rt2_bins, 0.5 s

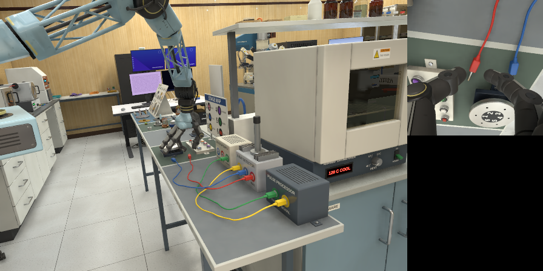R 797 202 915, 5 14 -99, -97 26 -1, 27, tips 0 -26 176, 30 125 156, 0 24 178, -30 125 157. Camera 100 -828 1308, 59 76 -27, 78 -62 -8

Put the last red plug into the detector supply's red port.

0 128 129 127 127 129 129 209 128 128 128 128 128 128 128 128 128 128 128 128
